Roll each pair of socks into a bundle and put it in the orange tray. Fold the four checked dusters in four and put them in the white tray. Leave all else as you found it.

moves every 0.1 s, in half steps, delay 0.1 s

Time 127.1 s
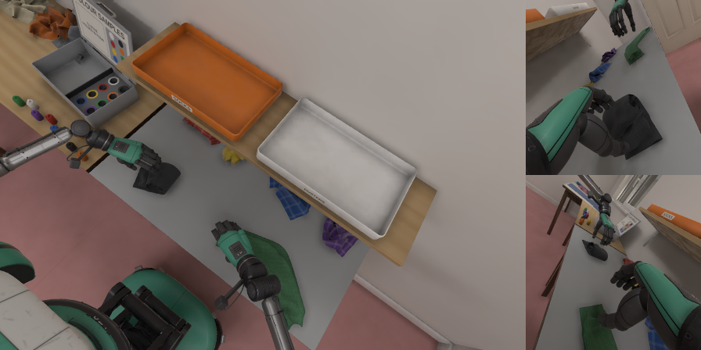C566 R496713287481594528448466578060t515509624i521584625m504585625r487585622l472586610e542663176 L426727351527596493407528523079t515500625i521406626m504406625r487405622l472406608e335677304

L518476497508510529500
L524476496511512529500t500501500
L524476496511512529500
L523478494511512529500
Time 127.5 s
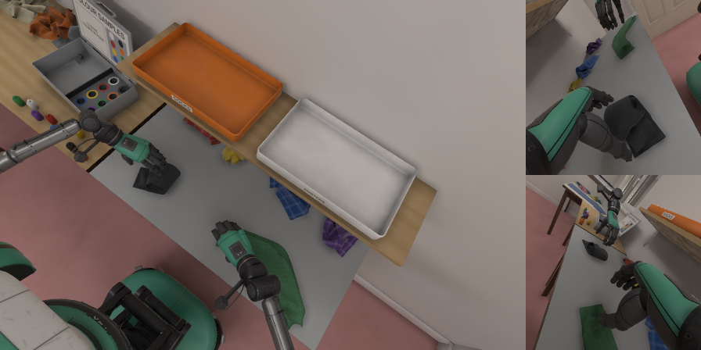C566 R496713287481594528448466578060t515509624i521584625m504585625r487585622l472586610e542663176 L429722351506600499405506531096t515508624i521398625m504398625r487397622l473401605e340676309

L523478494510512528500
L521480495507510524500
L518484497507508520500
hold
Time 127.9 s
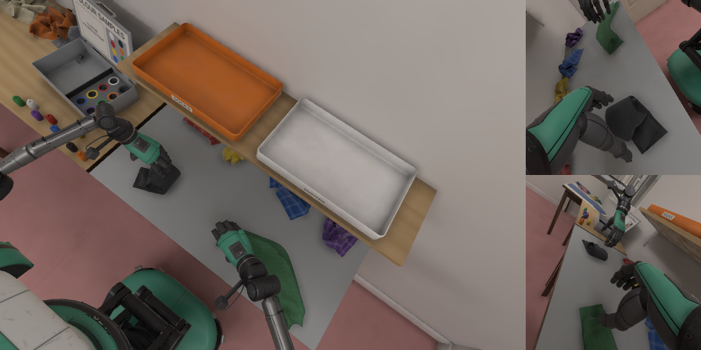C566 R496713287481594528448466578060t515509624i521584625m504585625r487585622l472586610e542663176 L433718350485599506409484539096t515509624i521398625m504398625r487397622l473401605e350677315

hold
L499500498500500500500
hold
L502500499501500502500t500497500i500501500m500503500r500503500l499499500
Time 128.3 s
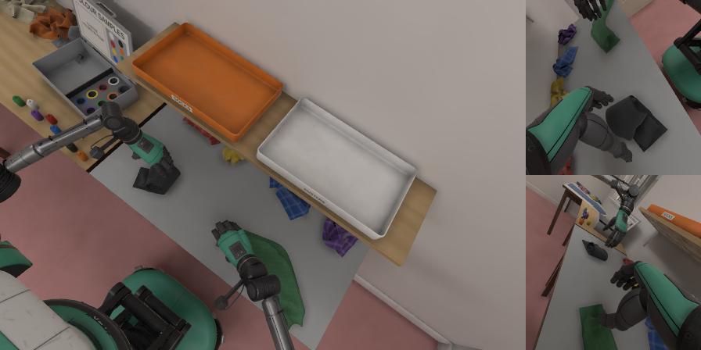C566 R496713287481594528448466578060t515509624i521584625m504585625r487585622l472586610e542663176 L434717350481598508411479540096t515509624i521398625m504398625r487397622l473401605e353677316

L508506497502498506500t500496501m500501500
L515514494505496511500t500482503i500507501m500505500
L521520492507492517500t500498501i500501500m500501500
L528524490509490520500t500489501i500507501m500504500
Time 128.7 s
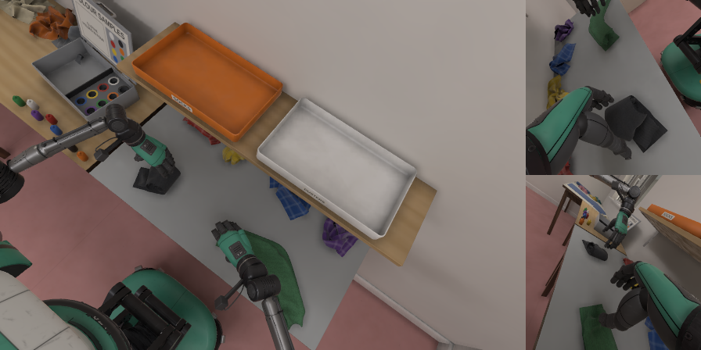C566 R496713287481594528448466578060t515509624i521584625m504585625r487585622l472586610e542663176 L435718349476597510411474538087t515502626i521401626m504400625r487400622l472401605e355678316

L526528492509492520500t500509498i500498499m500499500
L520530493508494519500t501500500i500502500m500501500
L511534495505494514500t500509498i500496499m500498500
L506536498504496509500
